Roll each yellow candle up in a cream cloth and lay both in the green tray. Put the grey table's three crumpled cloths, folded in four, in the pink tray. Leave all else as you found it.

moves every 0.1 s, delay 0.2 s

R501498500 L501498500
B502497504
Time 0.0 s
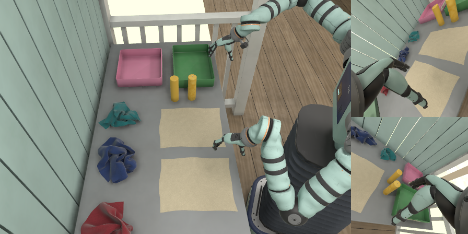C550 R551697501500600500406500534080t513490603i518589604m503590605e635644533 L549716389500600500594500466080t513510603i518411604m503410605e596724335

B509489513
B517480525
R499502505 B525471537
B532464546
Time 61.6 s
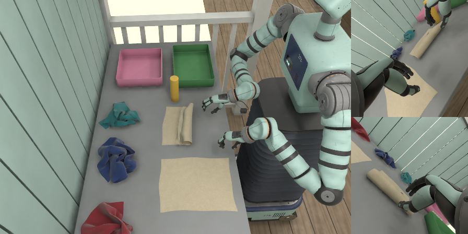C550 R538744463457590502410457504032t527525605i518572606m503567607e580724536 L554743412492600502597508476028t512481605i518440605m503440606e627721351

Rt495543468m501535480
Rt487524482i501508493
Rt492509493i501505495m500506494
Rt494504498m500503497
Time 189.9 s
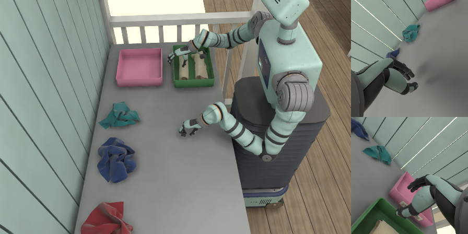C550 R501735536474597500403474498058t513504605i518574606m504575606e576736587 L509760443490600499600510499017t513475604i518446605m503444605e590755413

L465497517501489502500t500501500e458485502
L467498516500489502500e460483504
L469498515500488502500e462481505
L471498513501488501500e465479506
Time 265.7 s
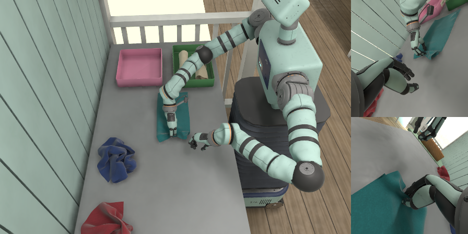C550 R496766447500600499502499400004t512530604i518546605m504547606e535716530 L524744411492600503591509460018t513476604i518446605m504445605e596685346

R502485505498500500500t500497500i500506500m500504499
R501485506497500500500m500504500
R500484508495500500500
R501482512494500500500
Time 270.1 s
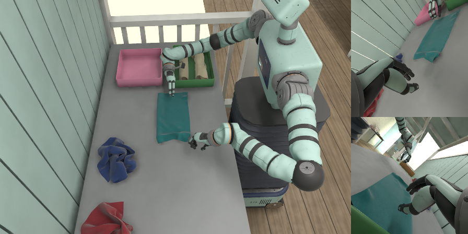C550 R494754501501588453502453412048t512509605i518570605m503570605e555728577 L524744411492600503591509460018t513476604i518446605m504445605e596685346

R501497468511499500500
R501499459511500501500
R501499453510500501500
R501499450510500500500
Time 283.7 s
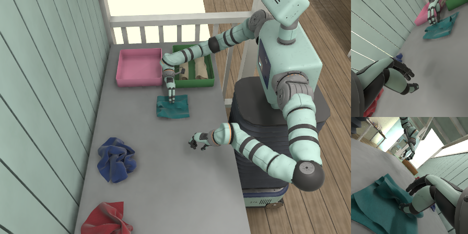C550 R495759495501590456502456410033t512516604i518563605m503562605e553730572 L524744411492600503591509460018t513476604i518446605m504445605e596685346

R503494494517500500500
R503495494517500500500e481478498
R502495494516500500500
R502496494516500501500
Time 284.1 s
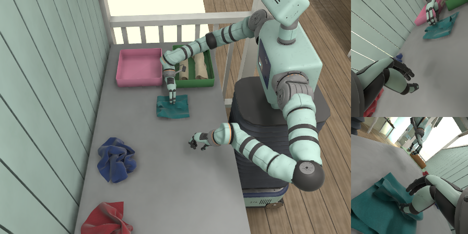C550 R496758493501597475503475403033t512516604i518563605m503562605e548724572 L524744411492600503591509460018t513476604i518446605m504445605e596685346

R502497493517500501500
R502498493517500500500
R502499492516500500500
R501500491516500500500
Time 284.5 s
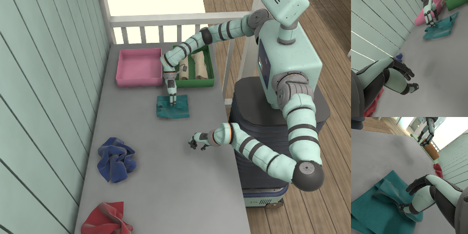C550 R496757490500600504503504400033t512516604i518563605m503562605e538713567 L524744411492600503591509460018t513476604i518446605m504445605e596685346

R501501491517500500500
R501501493516500501500
R501501496514500501500
R501502498511500501500
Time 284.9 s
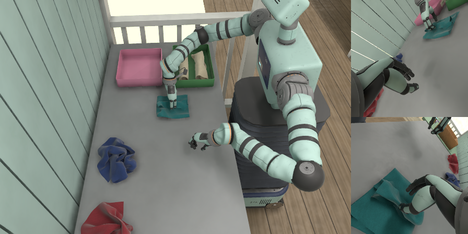C550 R496758487500596530502530405033t512516604i518563605m503562605e532706557 L524744411492600503591509460018t513476604i518446605m504445605e596685346

R501504501
R501506504501499500500
R501505506
R501502507500500500500
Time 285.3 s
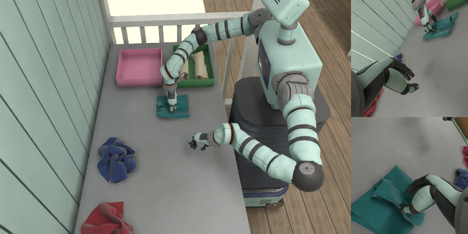C550 R496760487499591542502542409033t512516604i518563605m503562605e530705553 L524744411492600503591509460018t513476604i518446605m504445605e596685346

R501500509
R501499511
R501498514
R501498515
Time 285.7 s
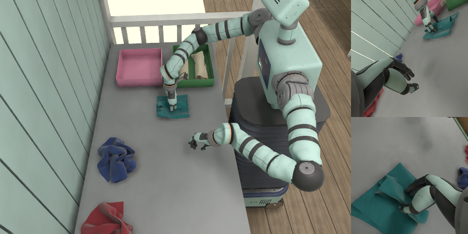C550 R496762490499591542503542409033t512516604i518563605m503562605e531706556 L524744411492600503591509460018t513476604i518446605m504445605e596685346

R501499516
R501499516
R500498516
R500498515
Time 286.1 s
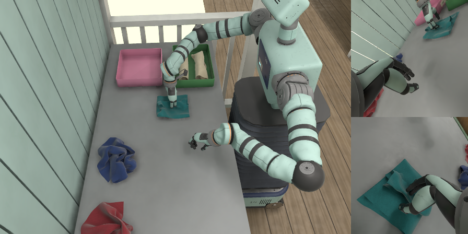C550 R496762496499591542503542409033t512516604i518563605m503562605e532706560 L524744411492600503591509460018t513476604i518446605m504445605e596685346

R501498514
R501498514
R501498514
R500498514
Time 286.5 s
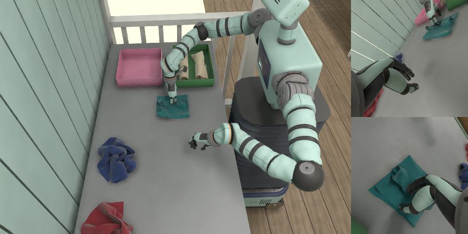C550 R496761502499591542503542409033t512516604i518563605m503562605e534705565 L524744411492600503591509460018t513476604i518446605m504445605e596685346

R500498514
R501498514
R501498511
R501498508
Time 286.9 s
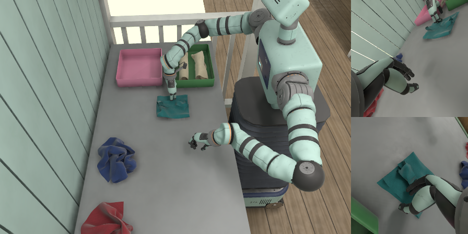C550 R496761509499591542503542409033t512516604i518563605m503562605e536705571 L524744411492600503591509460018t513476604i518446605m504445605e596685346

hold
hold
hold
R500494500498500500500t500494500i500505500m500506500
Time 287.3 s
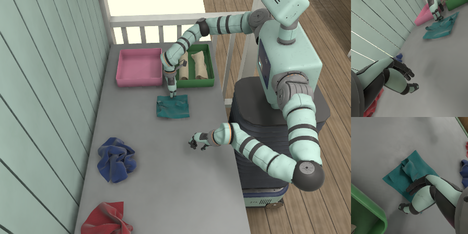C550 R496761512499591542503542409033t512516604i518563605m503562605e537704572 L524744411492600503591509460018t513476604i518446605m504445605e596685346

R501489500496500500500i500506500
R501485497494500500500
R500484492492500500500
R500489486491500500500
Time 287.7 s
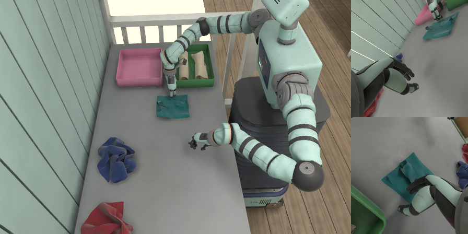C550 R496757511499593537503537407044t512511604i518568605m503568606e537703574 L524744411492600503591509460018t513476604i518446605m504445605e596685346

R501495479491500500500
R500498467491500500500
R500499457491500500500
R500499453490500500500
